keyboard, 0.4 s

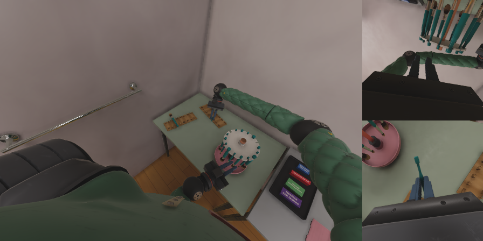R 231 678 591, -17 85 -49, -95 -1 32, 8. L 235 564 198, 90 0 44, -44 0 90, 16. Base. Camera 1565, 0 77 64, 100 0 0

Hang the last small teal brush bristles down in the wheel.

R> d88 r22 s66 k15 e25 j10 x1 L> d1 s1
